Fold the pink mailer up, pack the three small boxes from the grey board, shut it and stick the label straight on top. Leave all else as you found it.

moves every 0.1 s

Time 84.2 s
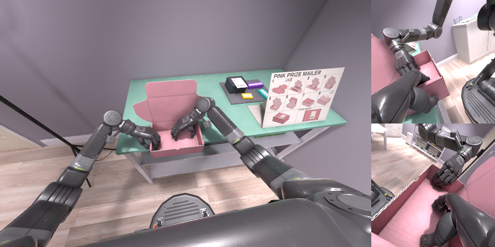C551 R503643337500599486401498484072t517501624i521589626m505588624r488591621l472592608e574613295 L465639319521595475403517486004t515462623i520443624m504442624r488436621l472438609e409611259 E490550

Li500513495r500502500
L501499502499501498500t504480492i500511497m500503499
L500504502496501494500t503484494i500509497m500502499l500501500
L499507502495501492500t503486495i499507497m500501499
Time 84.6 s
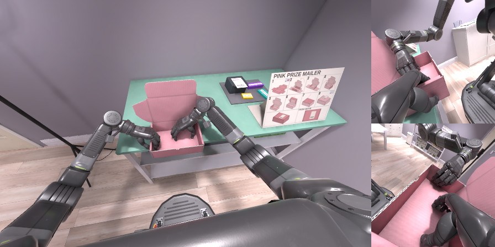C551 R503643337501599486401498484072t517502624i521589626m505588624r488591621l472592608e574613295 L465639319526593473404522486005t515462623i521443625m504443624r488438621l472440609e409611260 E490550

L499510502496501494500t502488496i499506498
L499512502497500497500t502489496i499505498m500499500
L499515501t501490497
L500517501t500490497m500501500
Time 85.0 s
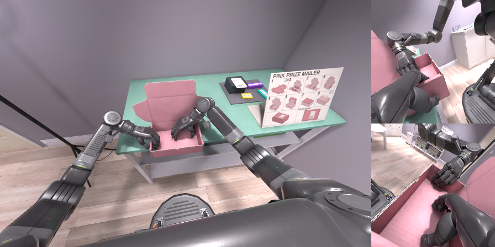C551 R503643338501599486401498484072t516502624i521589626m504589624r488591621l472592608e574613296 L465640320528592473404526489006t517463623i521442625m504442624r488438621l473439609e410611262 E490550

L500519501t499491497m500501500
L499519500i500504499
L499518499t498491497
L499517499
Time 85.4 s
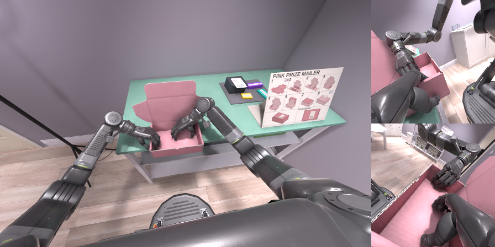C551 R503643338501599486401498484072t516502624i521589626m505589624r488591621l472592608e574613296 L465641321528592474404526490005t519463623i521443625m504443624r488438621l472439609e410612262 E490550

hold
hold
hold
R503507499 L499509499t498488496i500505498
R503500500 L499502500t499479492i500510496m500503499r500501500l500502500
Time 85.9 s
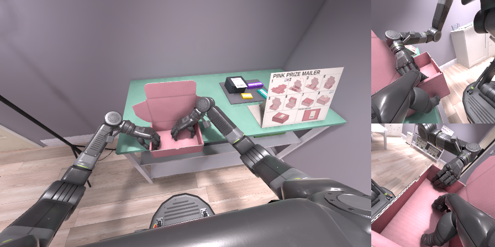C551 R503643338501599486401499484072t516503624i521589626m504590624r488591621l472592608e574613296 L465641321527593474404525490005t519463623i521443625m504443624r488438621l472439609e410612262 E490550

R501499505t499501500m500500501 L498502505t500473488i499513495m500505498r500502500
R499500511 L497502511
R497501518499499499500i500501500 L496503518496497498500t500474488i499515494m500505498r500502500l500502500
R496501524 L495504524i500516493r500502500
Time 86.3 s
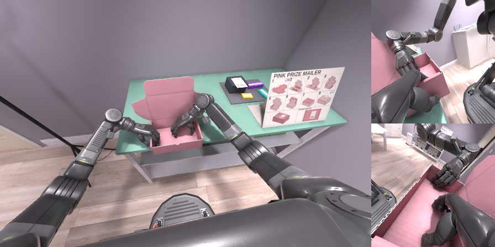C551 R502642343501599485401498484071t515504624i521589626m504590625r488591621l472592608e572611297 L464640325528592472404526488003t519461623i521442625m504443624r488440621l472441609e412610264 E490550

R496501528499499499500 L495504527497497499500
R497501528m500499501 L495504528r500502500l500502500
R497501523500499499500 L495504522
R498502516 L496503516497498500500t500477489i498514494
